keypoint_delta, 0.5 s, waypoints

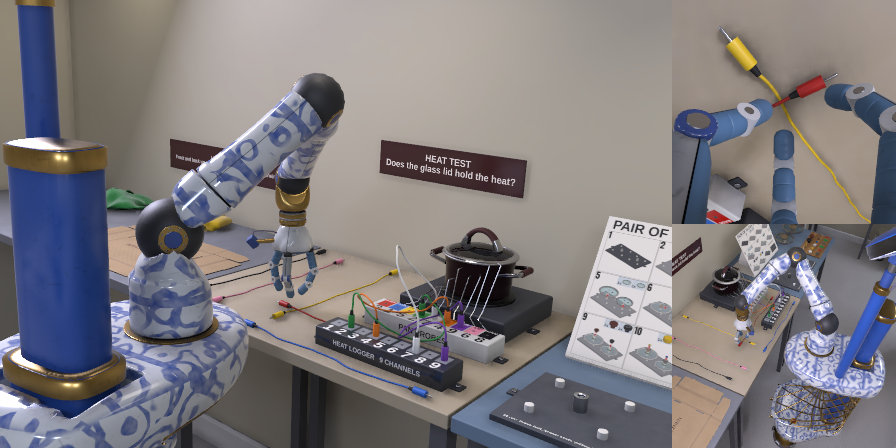R -75 539 1534, 3 100 -3, 22 2 97, 38, tips 0 -19 146, 38 22 147, -16 9 147. Base. Camera 590, 1 24 97, 100 -4 0

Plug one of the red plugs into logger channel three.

R498516502499500496502500504t500500500i502501500m500500500 B500500500
